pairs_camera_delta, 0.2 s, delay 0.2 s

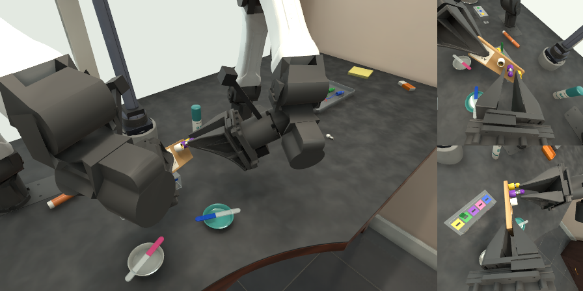R -89 21 469, 38 19 91, 87 -42 -27, 8. L -45 -13 516, -88 40 27, -2 -59 81, 21. Camera 447, 0 -79 -61

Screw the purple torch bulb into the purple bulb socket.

R: position x=+0 y=+0 z=+0 grip=-8 | L: position x=+1 y=+1 z=+0 rotation rx=+34.7 ry=-16.3 rz=-11.3 grip=-4
